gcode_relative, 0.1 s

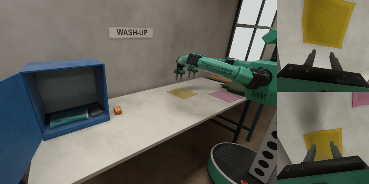R 702 50 176, 0 1 -100, -100 -1 0, 46. L 707 256 175, 0 0 -100, -100 1 0, 46. Base. Camera -249 1349 607, 79 -48 -38, -52 -85 0

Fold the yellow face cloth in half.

T1 G91 G1 X0.6 Y0.8 Z-6.5
T2 G91 G1 X0.2 Y1.1 Z-6.6
M100 (base) 0.0 0.4 0.0
